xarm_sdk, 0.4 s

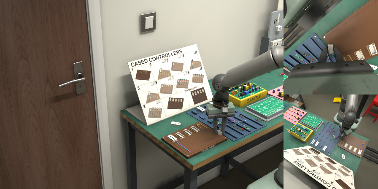R 346 133 24, -1 -4 -100, 50 86 -4, 24. Camera -548 1130 857, 74 -50 -45, -56 -83 -2
arm.set_servo_cartesian([345.9, 132.9, 23.8, -177.5, 0.8, 149.8])
arm.set_gripper_position(184)

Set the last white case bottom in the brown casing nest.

arm.set_servo_cartesian([346.0, 133.0, 26.3, -177.5, 0.8, 149.8])
arm.set_gripper_position(96)
